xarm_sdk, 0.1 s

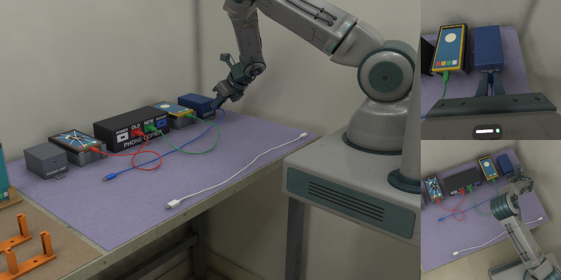R 682 -113 55, 67 3 -74, 3 -100 -1, 12. Camera -340 937 537, 65 -65 -38, -71 -70 -2
arm.set_servo_cartesian([682.5, -113.0, 55.1, -179.4, -42.1, 1.3])
arm.set_gripper_position(91)

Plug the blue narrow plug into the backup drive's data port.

arm.set_servo_cartesian([684.8, -112.7, 54.0, -179.4, -42.1, 1.3])
arm.set_gripper_position(0)
